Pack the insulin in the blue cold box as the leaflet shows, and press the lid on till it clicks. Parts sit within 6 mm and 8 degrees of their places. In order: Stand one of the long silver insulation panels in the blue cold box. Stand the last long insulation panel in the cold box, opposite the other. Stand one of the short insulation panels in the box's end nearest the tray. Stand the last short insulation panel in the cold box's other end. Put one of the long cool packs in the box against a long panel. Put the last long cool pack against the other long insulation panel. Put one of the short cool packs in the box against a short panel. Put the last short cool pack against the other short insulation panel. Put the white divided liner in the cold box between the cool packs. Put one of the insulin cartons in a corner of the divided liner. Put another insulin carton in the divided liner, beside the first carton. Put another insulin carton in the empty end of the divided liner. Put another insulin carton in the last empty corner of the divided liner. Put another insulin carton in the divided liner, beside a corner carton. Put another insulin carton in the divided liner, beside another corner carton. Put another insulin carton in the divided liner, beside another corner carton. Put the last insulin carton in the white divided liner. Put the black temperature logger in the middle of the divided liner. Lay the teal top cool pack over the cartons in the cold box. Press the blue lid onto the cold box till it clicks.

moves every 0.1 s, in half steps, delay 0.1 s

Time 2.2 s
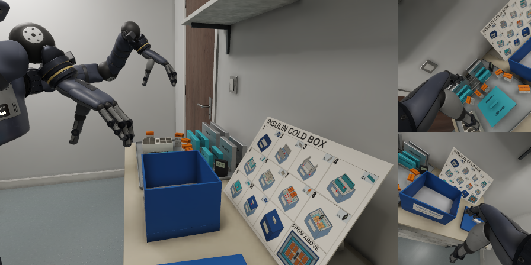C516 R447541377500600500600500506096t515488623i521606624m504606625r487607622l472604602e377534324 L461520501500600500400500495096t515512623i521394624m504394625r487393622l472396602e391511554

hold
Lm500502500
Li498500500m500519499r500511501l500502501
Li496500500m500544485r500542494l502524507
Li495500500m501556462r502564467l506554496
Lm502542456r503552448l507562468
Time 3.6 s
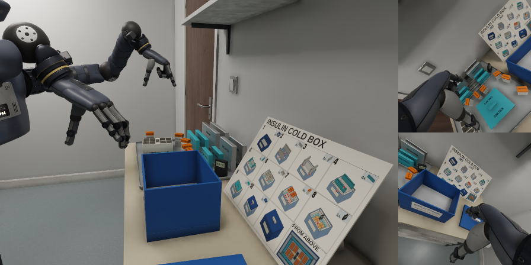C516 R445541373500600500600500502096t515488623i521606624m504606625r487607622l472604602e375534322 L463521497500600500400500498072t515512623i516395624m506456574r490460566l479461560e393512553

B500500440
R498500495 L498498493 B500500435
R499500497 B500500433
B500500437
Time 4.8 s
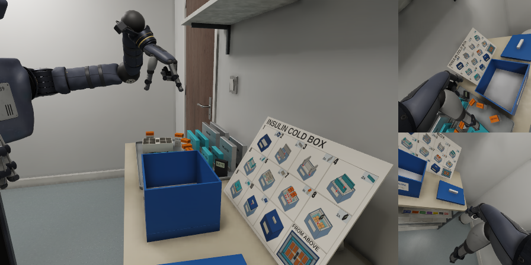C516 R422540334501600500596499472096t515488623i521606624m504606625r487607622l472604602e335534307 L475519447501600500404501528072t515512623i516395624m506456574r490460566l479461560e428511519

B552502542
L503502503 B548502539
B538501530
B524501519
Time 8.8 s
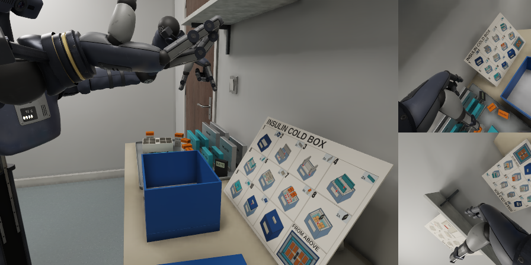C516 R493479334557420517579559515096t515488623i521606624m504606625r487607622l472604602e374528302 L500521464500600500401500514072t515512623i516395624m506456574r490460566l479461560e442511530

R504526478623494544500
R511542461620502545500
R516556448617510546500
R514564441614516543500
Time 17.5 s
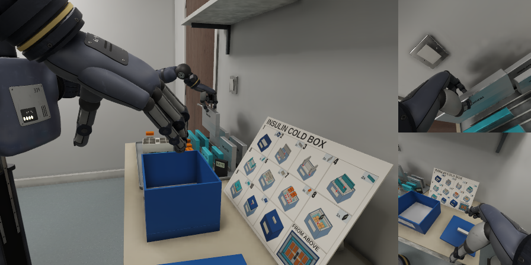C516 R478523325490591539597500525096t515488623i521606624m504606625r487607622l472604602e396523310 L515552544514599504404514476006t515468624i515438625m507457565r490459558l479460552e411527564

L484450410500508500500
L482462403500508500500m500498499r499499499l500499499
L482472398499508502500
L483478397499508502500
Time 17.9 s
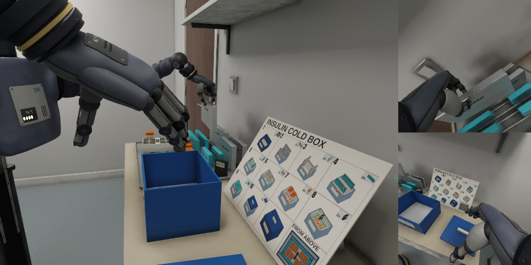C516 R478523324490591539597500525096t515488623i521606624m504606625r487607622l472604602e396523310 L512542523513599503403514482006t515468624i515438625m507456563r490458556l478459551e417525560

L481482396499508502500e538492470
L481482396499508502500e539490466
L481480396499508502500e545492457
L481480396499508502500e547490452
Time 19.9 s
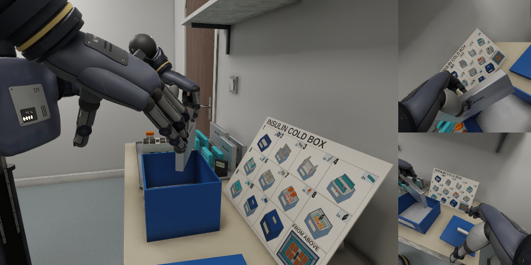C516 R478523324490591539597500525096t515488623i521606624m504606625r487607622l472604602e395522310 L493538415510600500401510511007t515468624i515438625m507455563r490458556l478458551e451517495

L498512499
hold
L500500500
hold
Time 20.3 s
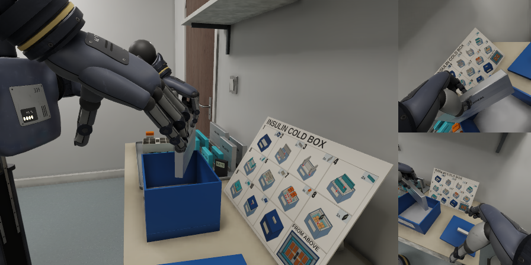C516 R478523325490591539597500525096t515488623i521606624m504606625r487607622l472604602e396522310 L493540414510599499401510512007t515468624i515438625m507455563r490458556l478458551e451519495

R498500499
L500498500
hold
hold
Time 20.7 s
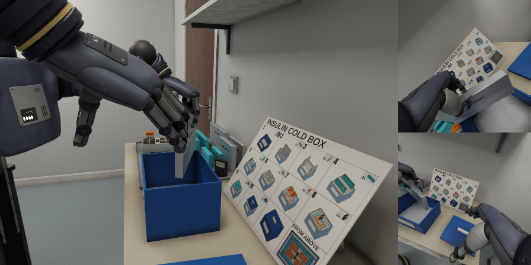C516 R478523324490591539597500525096t515488623i521606624m504606625r487607622l472604602e395523310 L493541414510599499401510512007t515468624i515438625m507455563r490458556l478458551e451519495

R502500501
hold
L499500502
hold
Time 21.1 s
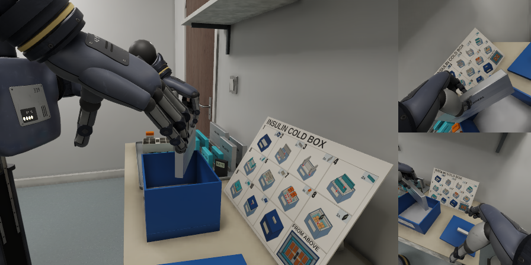C516 R478523324490591539597500525096t515488623i521606624m504606625r487607622l472604602e396523310 L493541414510599499401510512007t515468624i515438625m507455563r490458556l478458551e451519494

hold
L497498501
hold
L499502502
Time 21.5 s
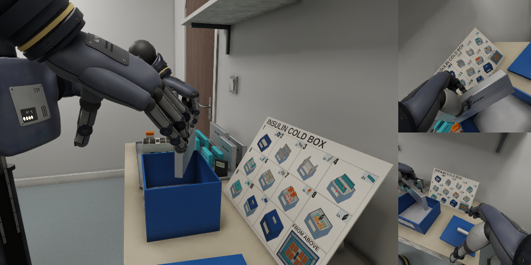C516 R478523324490591539597500525096t515488623i521606624m504606625r487607622l472604602e396523310 L493541414510599499401510512007t515468624i515438625m507455563r490458556l478458551e451519495

L499524502501498498500
L498548499501498496500
L498568499501498496500
L499580502500496496500
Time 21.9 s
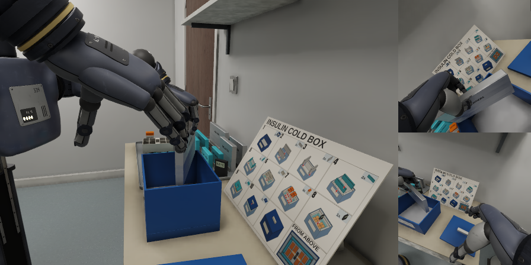C516 R478523324490591539597500525096t515488623i521606624m504606625r487607622l472604602e396523310 L492548414512599499401512511007t515468624i515438625m507455563r490458556l478458551e451522495

L507576505499486491500
L515564506501476486500e498528484
L518552503502470484500e498520473
R498500499 L519544501501468481500e497522464
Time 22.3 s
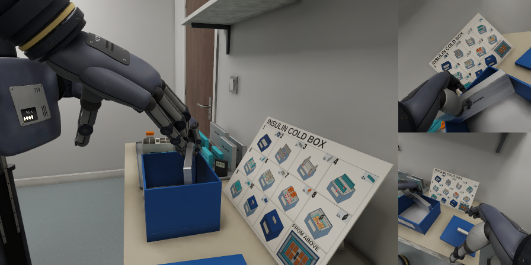C516 R478523325490591539597500525096t515488623i521606624m504606625r487607622l472604602e396522310 L495564415520598502402520498007t515468624i516438625m507455563r490458556l478458551e451531495

L520540504501468481500e496522466
L517538505501472486500
L511532504501482492500
L504526501
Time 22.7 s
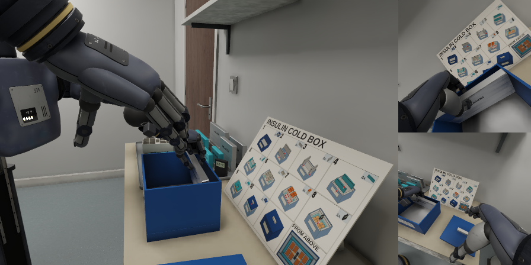C516 R478523324490591539597500525096t515488623i521606624m504606625r487607622l472604602e396523310 L500573416530595508408531477007t515468624i515438625m507455563r490458556l478458551e450536487

L499514502
hold
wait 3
Lt500490497i501508497r500499500
Lt500497499i500503499
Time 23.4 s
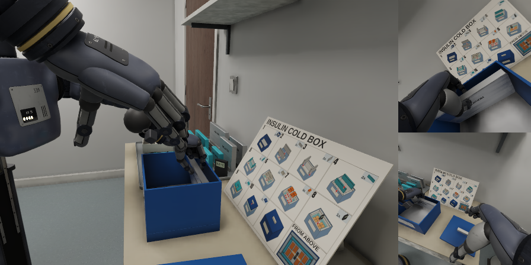C516 R478523324490591539597500525096t515488623i521606624m504606625r487607622l472604602e396523310 L500575416530595509408532476007t515468624i515438625m507455563r490457556l478458551e449538486

Lt500501500i500499500r500501500
L500500500t500502500i500499500r500501500
Li500499500
hold
L500500500501500498500
L496492499503500486500
L496484499506500474500t500497501i500502501m500502512r500502510l501503509
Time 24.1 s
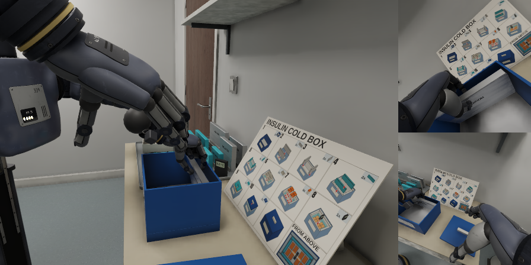C516 R478523324490591539597500525096t515488623i521606624m504606625r487607622l472604602e396523310 L500575416532594509409533476010t515471624i515436625m507455563r490458556l478458551e449538486

L498486499504500480500
R498498499 L502494501i500503500
L506496502t501494498i501506498m499499502r500499502
L507494505t500491498i501508498m500500499r500499499l500499499
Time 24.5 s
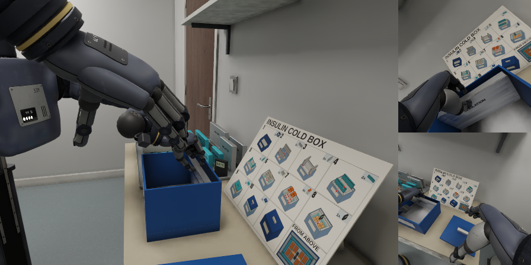C516 R478523324490591539597500525096t515488623i521606624m504606625r487607622l472604602e396523310 L500573416543590511413544477006t515468625i515438625m507457574r490460566l479461559e449537486

L506480513501500503500t500496498i500503499m500500499l500499499
L506466528500500504500t499506501i499494501r501500500l500499500e505476530
L512460558498500506500t500514501i499487501m500500501r500500501l500500501e506472560
L517464588496500509500i499489501e502478587
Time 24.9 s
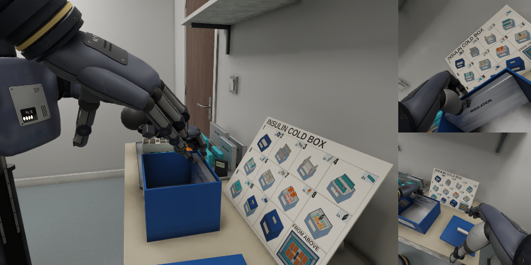C516 R478523324490591539597500525096t515488623i521606624m504606625r487607622l472604602e395522310 L502568421541591511412542477003t515466624i516439625m507457573r490460565l478460559e450535489

R500500504 L522472603497500512500e496482599
L523478606497500514500t500503500e488488596
L523484606497500514500e482490596
L523490606497500512500e475488596
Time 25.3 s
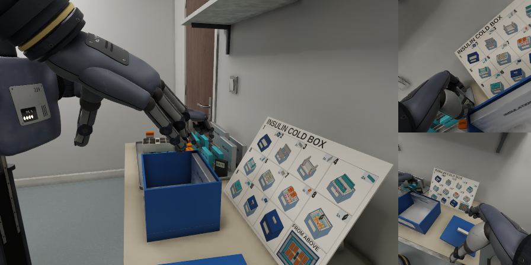C516 R478523325490591539597500525096t515488623i521606624m504606625r487607622l472604602e395522310 L506562443532594509409533476017t515476624i515431625m507457574r490460566l478461559e449531509

L523490606497500512500
R500498500 L521492605497500514500
L522496608497498514500
L524496608496498511500e462492571
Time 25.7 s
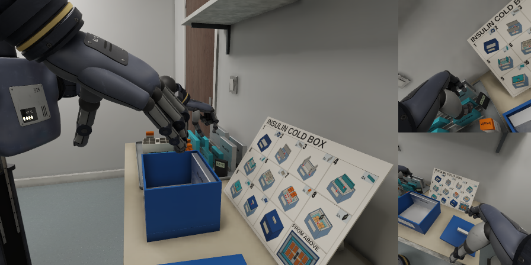C516 R478523324490591539597500525096t515488623i521606624m504606625r487607622l472604602e395523310 L511560470522597507406523475017t515476624i515431625m507457574r490460566l478461559e441529532

L522498608496500511500e459488568
L522498608497500512500e460490559
L522500608497500512500e464494548
L523500606497500512500e467496541
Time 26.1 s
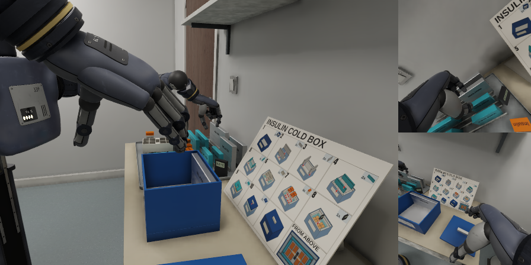C516 R478523324490591539597500525096t515488623i521606624m504606625r487607622l472604602e395522310 L515560491514599504404514474017t515476624i515431625m507457574r490460566l478461559e434527543

L523502606497500514500e472494532
L523502606497500514500e477494525
L523502606496498511500e481492521
L522506608496498511500
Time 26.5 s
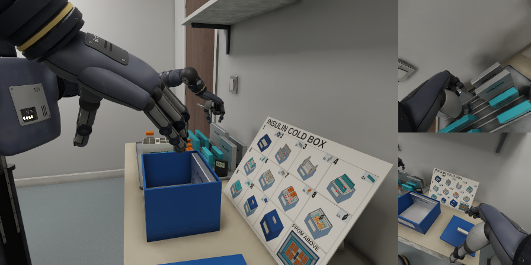C516 R478523324490591539597500525096t515488623i521606624m504606625r487607622l472604602e395522310 L520560514503600501404504474017t515476624i515431625m507457574r490460566l478461559e428526550

L522510608497500512500
L523512606497500512500
L524516604497500512500
L523522601498500510500
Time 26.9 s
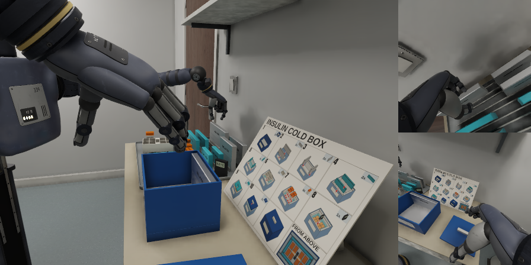C516 R478523324490591539597500525096t515488623i521606624m504606625r487607622l472604602e395522310 L525563538494600498404494474017t515476624i515431625m507457574r490460566l478461559e426525552

L518530591499500508500
L514538574499500508500
L510534547
R500500500 L505524521
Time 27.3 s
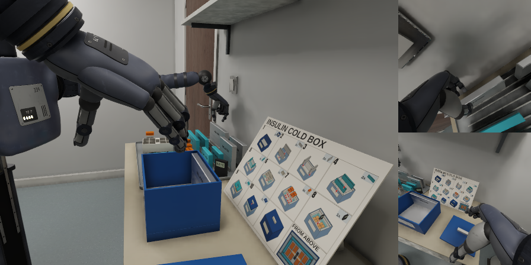C516 R478523324490592539597500525096t515488623i521606624m504606625r487607622l472604602e395522310 L528570556487599496404486474017t515476624i515431625m507457574r490460566l478461559e431526547

L500512506502498501500
hold
L500500500
hold
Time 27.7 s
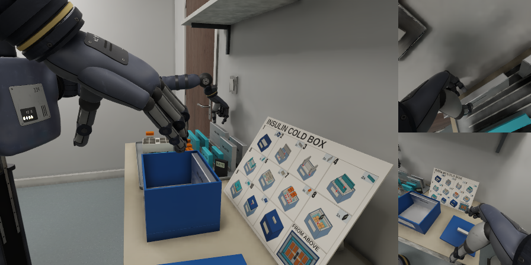C516 R478523324490591539597500525096t515488623i521606624m504606625r487607622l472604602e395522310 L528572557486599497405486473017t515476624i515431625m507457574r490460566l478461559e432527545

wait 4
L501498498
R498500499 L503498497
hold
hold
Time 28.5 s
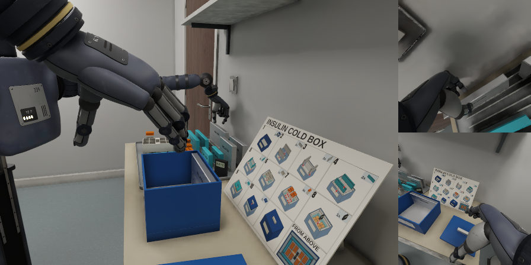C516 R478523324490591539597500525096t515488623i521606624m504606625r487607622l472604602e395522310 L529572557486599497405486473017t515476624i515431625m507457574r490460566l478461559e433527545

hold
R502500501 L497516503498502499500
L497532503t500497500i500503500
L499538502t500495499i500504499l501500500
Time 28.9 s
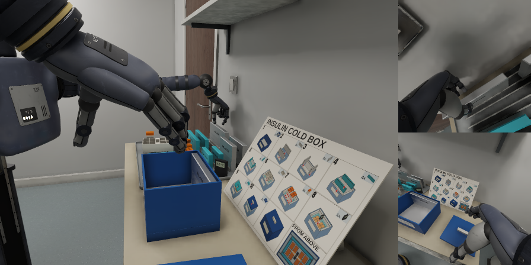C516 R478523324490591539597500525096t515488623i521606624m504606625r487607622l472604602e395522310 L528574557487599496404486474017t515476624i515431625m507457574r490460566l478461559e433527545

L500532500t500497500i500503500
L500518500t500496499i500504499
Lt500500501i500500501
Lt500497499i500504499m500500499
